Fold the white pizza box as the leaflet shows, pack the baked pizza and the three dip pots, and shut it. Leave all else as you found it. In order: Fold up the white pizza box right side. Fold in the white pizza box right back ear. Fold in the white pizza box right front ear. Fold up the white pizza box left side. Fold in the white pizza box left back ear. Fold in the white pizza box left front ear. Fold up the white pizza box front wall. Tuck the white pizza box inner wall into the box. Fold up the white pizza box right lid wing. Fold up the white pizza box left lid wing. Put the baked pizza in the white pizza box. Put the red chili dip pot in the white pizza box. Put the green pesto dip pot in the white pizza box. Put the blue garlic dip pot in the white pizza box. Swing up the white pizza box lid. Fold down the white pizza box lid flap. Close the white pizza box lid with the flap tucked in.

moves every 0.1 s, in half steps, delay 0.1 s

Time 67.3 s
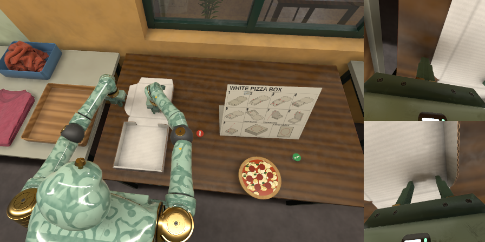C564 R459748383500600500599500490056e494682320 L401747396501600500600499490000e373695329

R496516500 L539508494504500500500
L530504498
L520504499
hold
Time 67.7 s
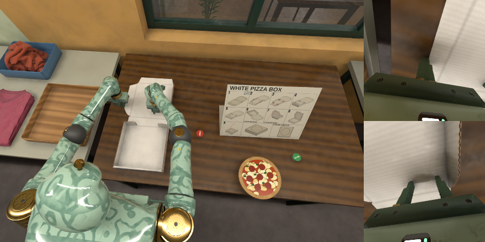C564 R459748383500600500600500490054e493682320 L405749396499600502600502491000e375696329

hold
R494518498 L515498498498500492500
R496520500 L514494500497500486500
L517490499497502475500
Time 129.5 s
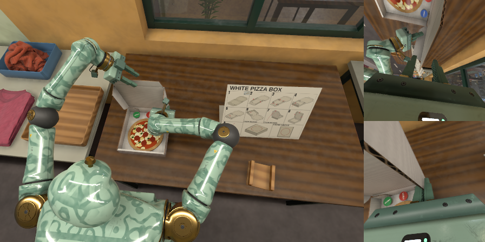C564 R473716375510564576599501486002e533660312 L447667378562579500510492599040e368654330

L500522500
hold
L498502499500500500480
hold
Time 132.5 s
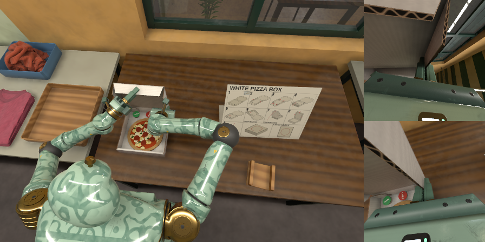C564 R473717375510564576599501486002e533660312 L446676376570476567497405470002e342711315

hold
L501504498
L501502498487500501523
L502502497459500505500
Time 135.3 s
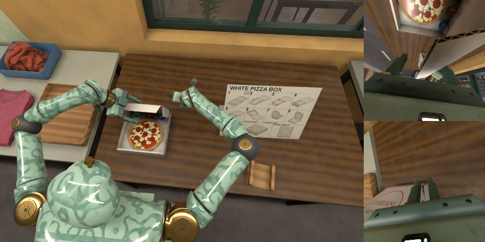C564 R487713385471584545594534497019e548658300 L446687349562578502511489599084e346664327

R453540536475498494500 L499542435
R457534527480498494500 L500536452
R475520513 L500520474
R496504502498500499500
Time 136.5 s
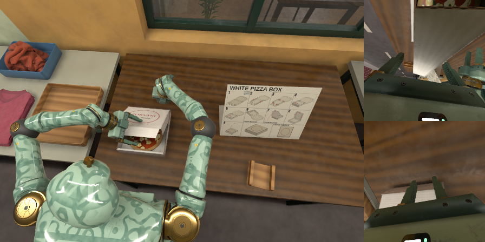C564 R462730391484597519598518490049e514663320 L445703332562579499512492599110e340671325

R441560484493500488500 L503556476494500501500
R465542473 L506554494493500500500
R488522471 L507542504494500501500
R497508482500500500500 L505522503
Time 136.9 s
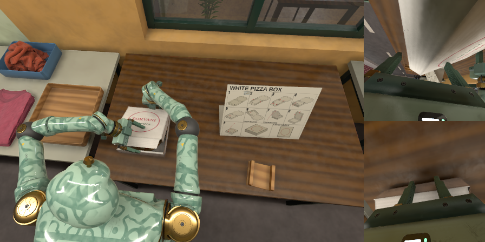C564 R452740387491598515599511489049e500669322 L446714329562579496512496599110e340678324

hold
hold
hold
L502510508
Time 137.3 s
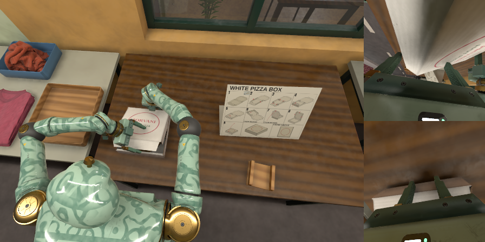C564 R452741385491598515599510489049e501668322 L446715329561579495512497599110e341679325

L502516515
L503518518506500499500
L501520520511500498500
R501502498 L502522523513500499500
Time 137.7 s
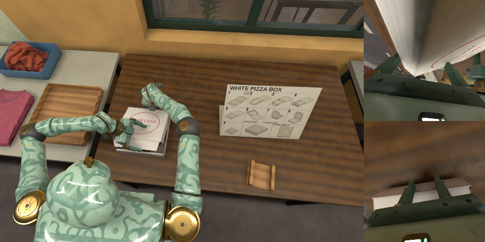C564 R452741385491598515599511489049e501669322 L447717332562578498512493599110e341681325

R500502500 L503524525512500500500
R501502503 L503526525510500499500
R500502504 L502528523510500499494
L500532512514498500500
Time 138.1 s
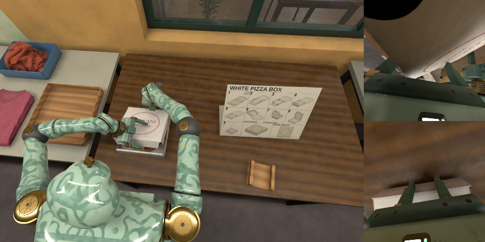C564 R452741386491598515599511489049e501669322 L447722337563577505512484598110e341684324

L498534496517498499500
R500500500 L499528487506500499500
L498522485490500501500
L499520487482500503500
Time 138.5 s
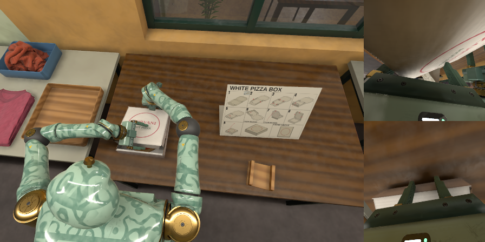C564 R452741386491598515599511489049e500669322 L447727337564576512512476596105e340688323

L499520490482500503505
L500518493481500504500
L500516496481500504500
L499510497487500501500
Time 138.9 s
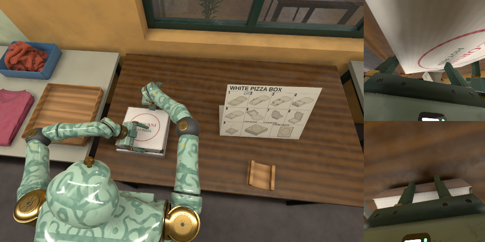C564 R452741386491598515599511489049e500669322 L447730335562578503512487598110e341689323

L499506497493500500500
hold
L501502498
hold
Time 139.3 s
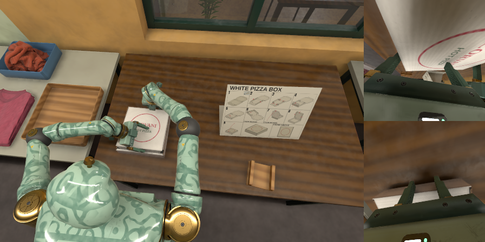C564 R452741386491598515599511489049e500669322 L447731335562578500512491599110e341690323

hold
L500504488493500500500
L499504480487500501500
L498508477485500502500
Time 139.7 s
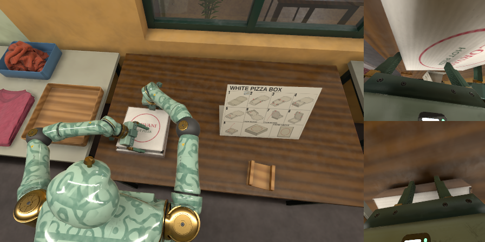C564 R452741386491598515599511489049e500669322 L447731334562578498512494599110e341689323

L497512482486500503500
L499514487487500501500
L500514493489500502500
L500510496
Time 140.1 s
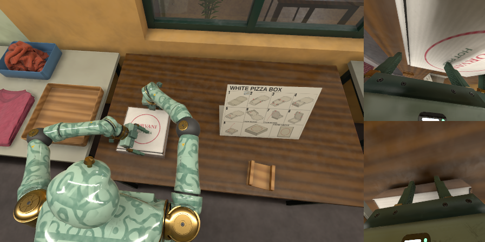C564 R452741386491598515599511489049e500669322 L447733331561579490512503599110e342690323

hold
hold
R513470506 L491474499
R524438511500500500509 L478446500
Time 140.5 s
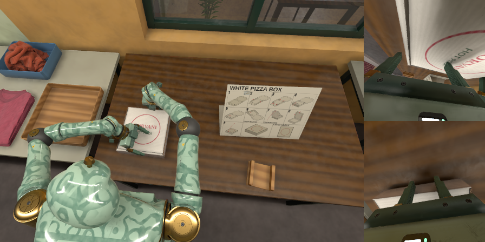C564 R452740386491598515599511489049e500669322 L446733330560579489512505599110e342690323

R534418498 L462436504
R538420477500500500528 L446444506
R542426460e563432476 L438448508
R546430451498500499521 L436450507
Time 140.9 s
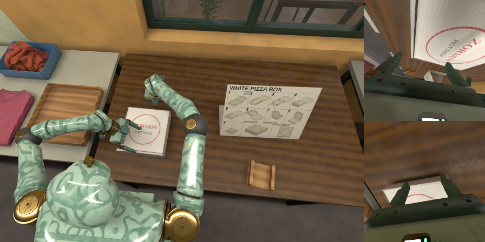C564 R460724385491598516599511489079e507659320 L437720332560579489512505599110e335683321

R547432445 L436450507
R544438445 L442454506
R528462463499500502500 L462470504
R511486486
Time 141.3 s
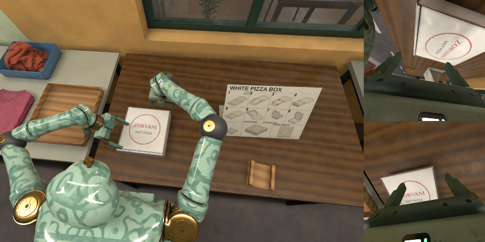C564 R469710375492598516599510489100e521647314 L425710333560579489512505599110e325677315

R501502498
hold
hold
hold
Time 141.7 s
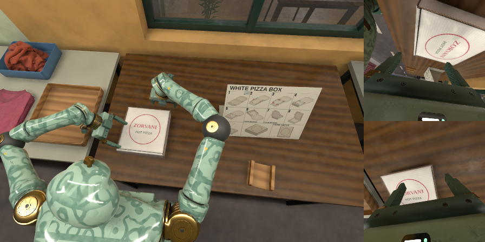C564 R469710374491598515599511489100e523646312 L424710333560579489512505599110e324677314

hold
hold
hold
hold
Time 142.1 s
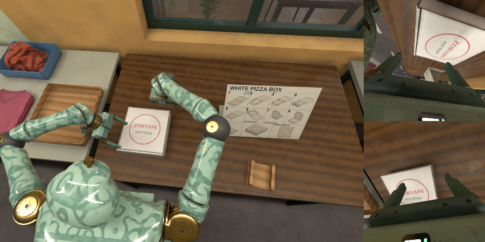C564 R469710374491598515599511489100e523646312 L424710333560579489512505599110e324677314

hold
hold
hold
hold
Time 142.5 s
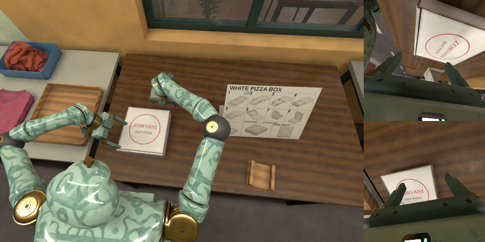C564 R469710374491598515599511489100e523646312 L424710333560579489512505599110e324677314

done
